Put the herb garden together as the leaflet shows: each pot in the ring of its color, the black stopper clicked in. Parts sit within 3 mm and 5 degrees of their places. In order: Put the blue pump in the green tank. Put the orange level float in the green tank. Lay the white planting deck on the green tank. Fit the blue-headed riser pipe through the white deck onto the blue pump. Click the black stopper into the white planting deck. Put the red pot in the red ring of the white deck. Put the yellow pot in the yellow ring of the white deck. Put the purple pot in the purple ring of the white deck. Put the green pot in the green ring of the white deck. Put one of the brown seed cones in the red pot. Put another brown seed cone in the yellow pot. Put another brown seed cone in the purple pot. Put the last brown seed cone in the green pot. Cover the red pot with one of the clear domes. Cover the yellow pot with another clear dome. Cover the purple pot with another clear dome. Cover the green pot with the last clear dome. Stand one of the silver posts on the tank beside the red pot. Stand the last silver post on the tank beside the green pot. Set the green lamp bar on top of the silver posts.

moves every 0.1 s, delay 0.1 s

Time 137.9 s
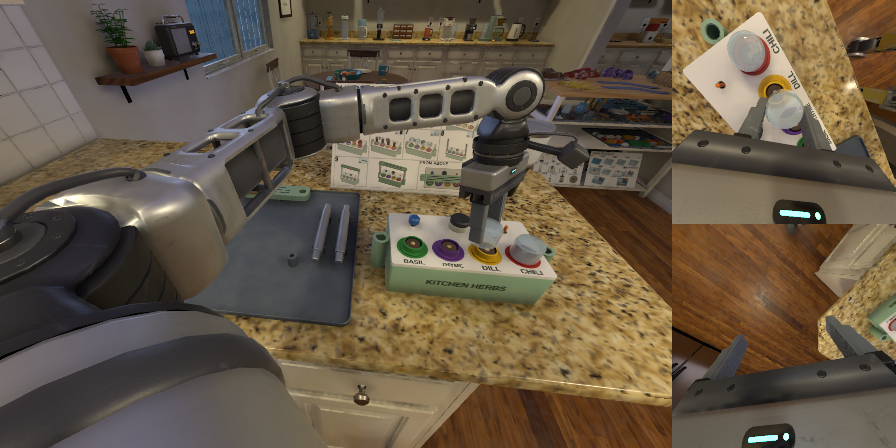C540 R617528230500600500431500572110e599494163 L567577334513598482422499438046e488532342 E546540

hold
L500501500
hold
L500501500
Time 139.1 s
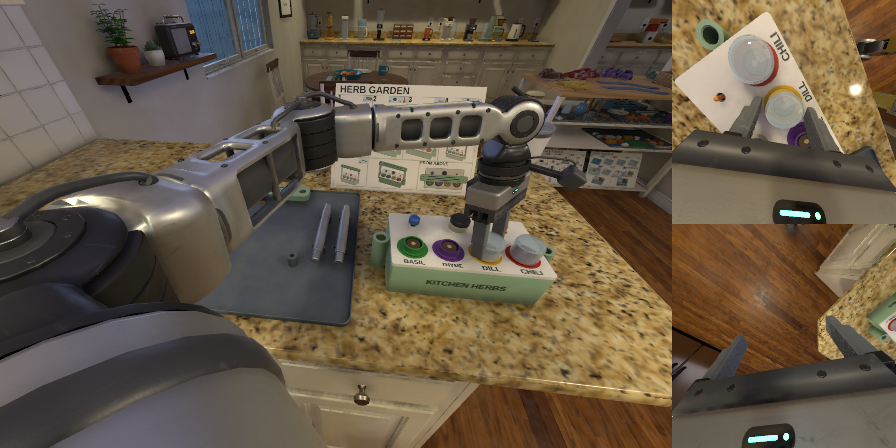C540 R617528230500600500431500572110e599494163 L570585334513597482422499438060e491536341 E546540

hold
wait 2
L500488500
L498476500
L485471500
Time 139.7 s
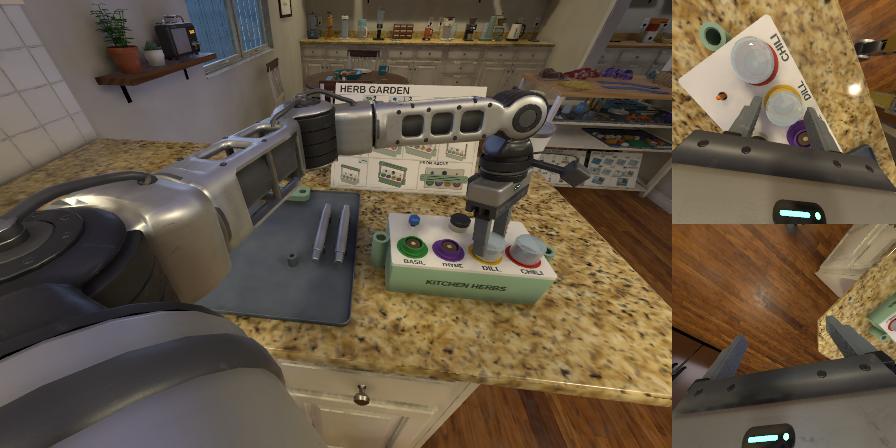C540 R617528230500600500431500572110e599494163 L570581334513597482422499438060e491535340 E546540

L469474500
L456485500e457493511
L449497500e451498510
Re500502501 L447505500e448503506
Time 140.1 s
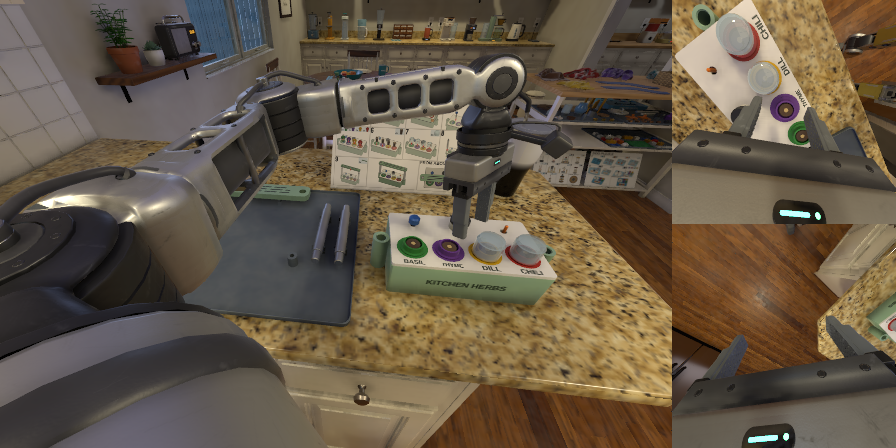C540 R617528230500600500431500572110e599495163 L555573334513598482422500438060e480531344 E546540

L447508500e448503502
L447509499
L448508499
L447509500
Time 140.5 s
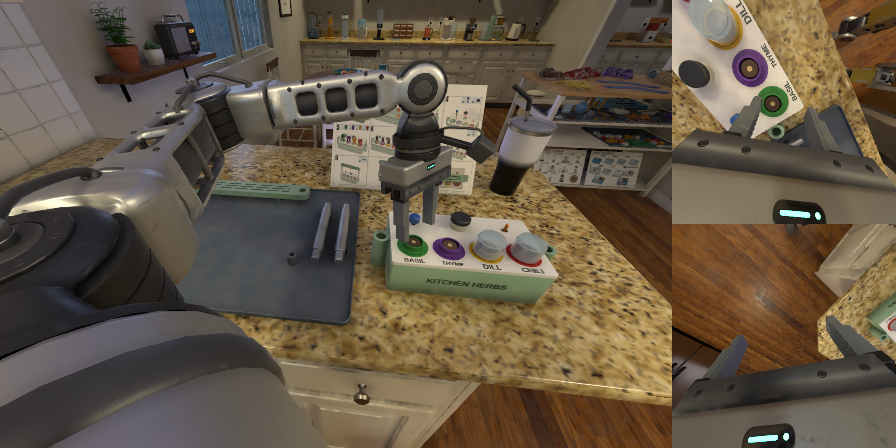C540 R617527230500600500431500572110e599494164 L532575334514597482422500438060e456531345 E546540

L447509500500500501503
L448509500
R500500500 L448509499
L447508499
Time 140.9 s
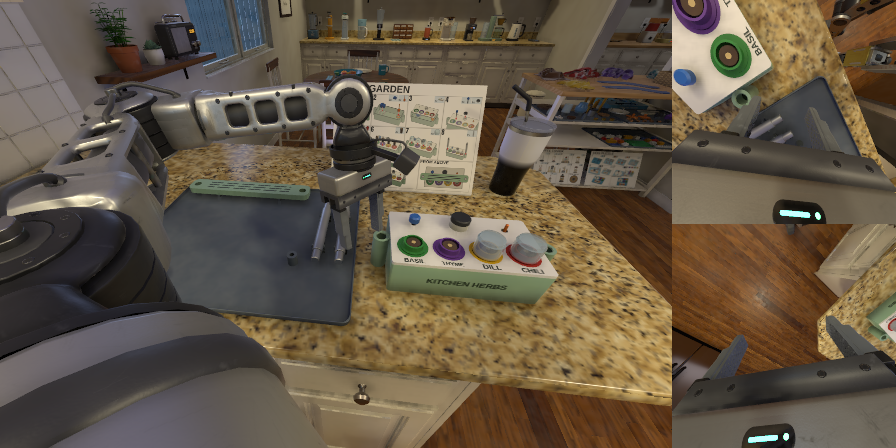C540 R617527230500600500431500572110e599494164 L510579334513598483422500438063e434532339 E546540

L447508500
L448508500
L448508500
L448508500
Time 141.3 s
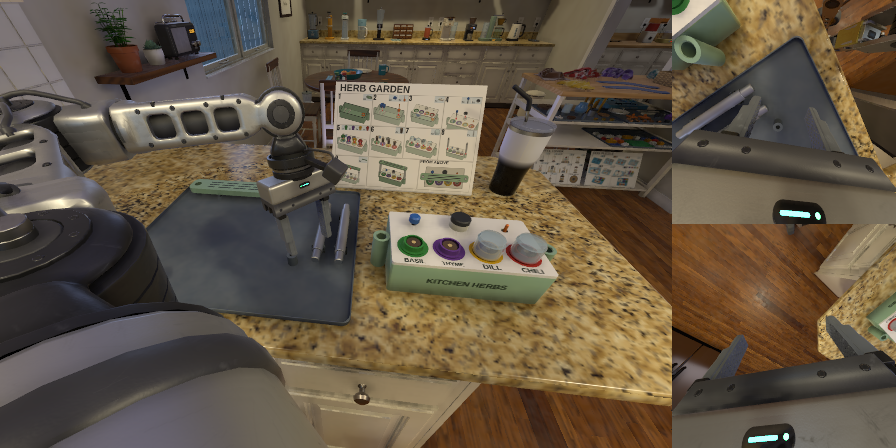C540 R617527230500600500431500572110e599494164 L487582334513598483422500438063e413531325 E546540

L448508499
L448508499e473496456
L448508500500500500500e477497455
L448508500e482496457
